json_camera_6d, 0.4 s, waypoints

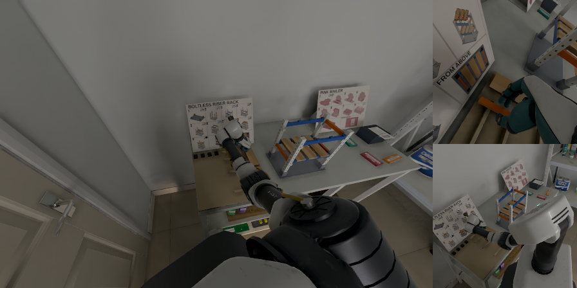R 142 29 893, -21 61 76, 96 -1 27, 18, tips 15 30 125, 24 64 125, 7 64 126, -10 40 66, -22 39 59. Base. Camera 712, 0 -70 -71
{"arm": {"position": [0.142, 0.029, 0.893], "rotation": [-0.173, -0.790, 0.589, 0.963, -0.009, 0.270], "gripper": 0.018, "thumb": [0.015, 0.030, 0.125], "index": [0.024, 0.064, 0.125], "middle": [0.007, 0.064, 0.126], "ring": [-0.010, 0.040, 0.066], "little": [-0.022, 0.039, 0.059]}, "base": [0.000, 0.000, 0.000]}

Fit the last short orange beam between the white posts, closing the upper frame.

{"arm": {"position": [0.142, 0.041, 0.906], "rotation": [-0.173, -0.791, 0.587, 0.963, -0.010, 0.270], "gripper": 0.006, "thumb": [0.015, 0.036, 0.125], "index": [0.024, 0.057, 0.125], "middle": [0.007, 0.056, 0.126], "ring": [-0.010, 0.040, 0.066], "little": [-0.022, 0.039, 0.059]}, "base": [0.000, 0.000, 0.000]}
